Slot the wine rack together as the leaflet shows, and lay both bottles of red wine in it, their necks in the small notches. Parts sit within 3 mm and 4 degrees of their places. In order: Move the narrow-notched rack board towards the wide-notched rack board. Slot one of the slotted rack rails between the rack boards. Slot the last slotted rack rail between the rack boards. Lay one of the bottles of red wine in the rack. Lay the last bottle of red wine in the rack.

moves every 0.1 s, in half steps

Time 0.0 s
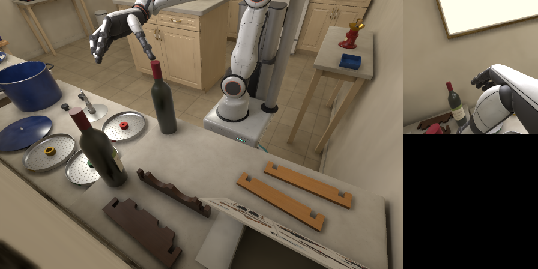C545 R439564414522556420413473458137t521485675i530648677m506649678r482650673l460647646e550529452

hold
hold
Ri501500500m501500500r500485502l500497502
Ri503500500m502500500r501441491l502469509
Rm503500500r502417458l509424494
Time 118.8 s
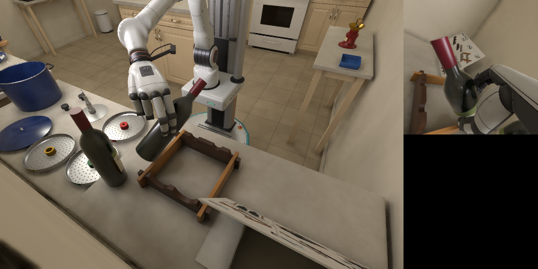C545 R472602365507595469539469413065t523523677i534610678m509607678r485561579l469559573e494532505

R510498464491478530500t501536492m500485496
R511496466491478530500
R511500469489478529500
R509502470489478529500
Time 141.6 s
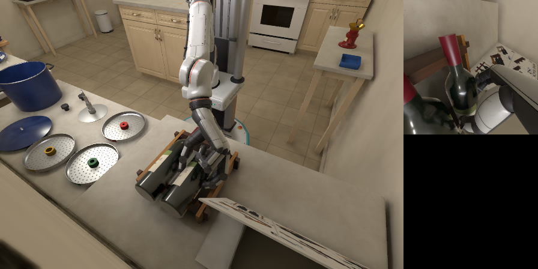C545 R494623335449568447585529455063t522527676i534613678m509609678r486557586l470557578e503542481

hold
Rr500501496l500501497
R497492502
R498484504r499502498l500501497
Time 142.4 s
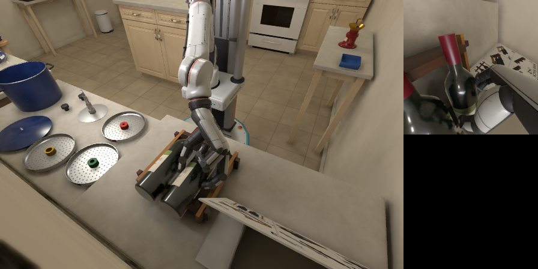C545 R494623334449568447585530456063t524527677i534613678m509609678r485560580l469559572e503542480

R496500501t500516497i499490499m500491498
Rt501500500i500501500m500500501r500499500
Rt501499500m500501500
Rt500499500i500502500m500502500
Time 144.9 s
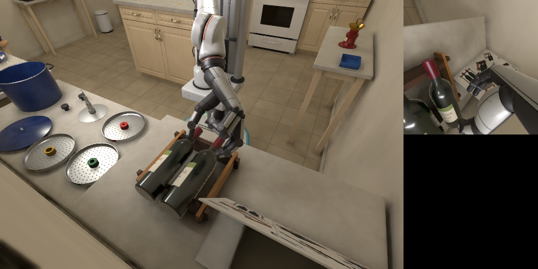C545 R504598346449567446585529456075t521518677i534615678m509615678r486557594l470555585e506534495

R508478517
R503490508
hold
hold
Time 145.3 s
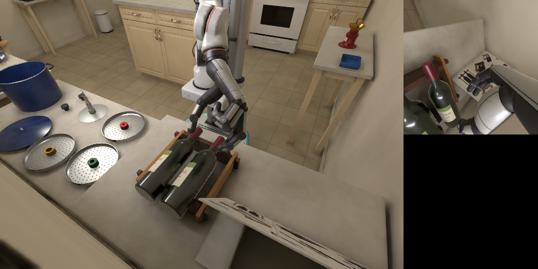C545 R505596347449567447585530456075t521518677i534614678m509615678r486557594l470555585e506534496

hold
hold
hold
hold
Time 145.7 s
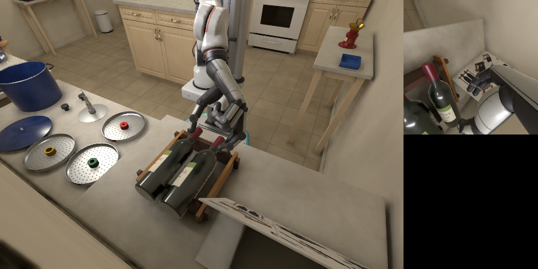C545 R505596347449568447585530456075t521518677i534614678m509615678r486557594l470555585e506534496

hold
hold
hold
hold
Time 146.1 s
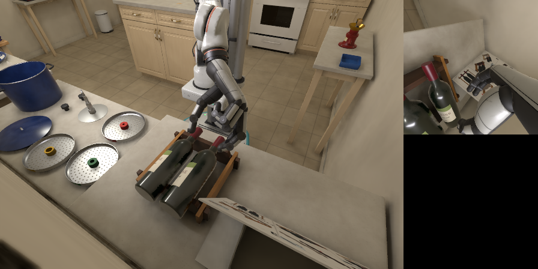C545 R505596347449568447585530456075t521518677i534614678m509615678r486557594l470555585e506534496

done
